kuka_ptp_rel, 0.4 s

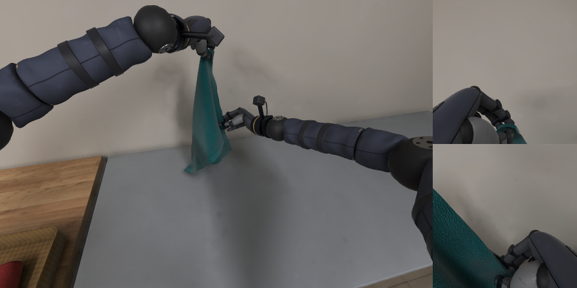R joints 87 26 -108 65 4 3 161, 745 -18 1053, 13 88 -45, 99 -12 6, 1, tips 16 40 124, 22 56 126, 4 56 125, -12 50 122, -28 52 109. L joints 100 26 -79 85 44 -51 54, 717 23 1303, 58 -21 -79, -74 27 -62, 0, tips 15 -43 122, 22 -57 125, 4 -56 125, -13 -52 122, -28 -54 109. Torso joints 743. Base. Head 0 40. Camera 136 0 1464, 77 0 -64, 0 -100 0

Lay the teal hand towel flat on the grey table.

R: PTP_REL {A1 6.53, A2 2.99, A3 -5.72, A4 3.06, A5 -1.99, A6 1.93, A7 -2.15}
R: GRIP(0.0)
L: PTP_REL {A1 0.24, A2 1.59, A3 0.48, A4 -0.10, A5 1.74, A6 1.28, A7 -2.33}
